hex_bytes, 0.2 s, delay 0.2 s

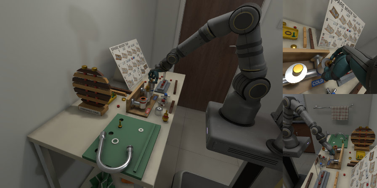R 85 380 831, -18 98 -9, -43 0 90, 18, tips 14 18 91, 14 61 92, 5 37 62. Base. Camera 493, 3 49 87, 100 -6 0

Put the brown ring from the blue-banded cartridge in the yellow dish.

800800800800800800DE280C82C8008107D0800800800800800800800
